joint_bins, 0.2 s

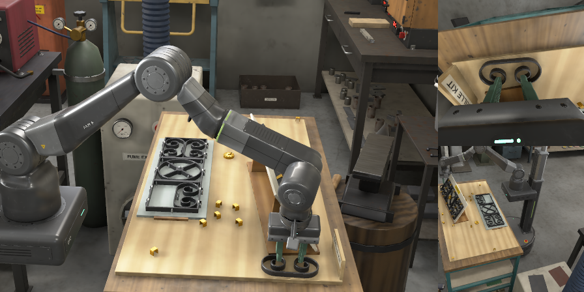R joints 13 65 45 15 73 -106, 716 -160 47, 1 25 -97, -100 3 -1, 38. Torso joints 501. Base. Camera 577 -1251 858, -3 90 -44, 100 4 3

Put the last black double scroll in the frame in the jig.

128 132 125 130 129 126 88 128 128 128 128
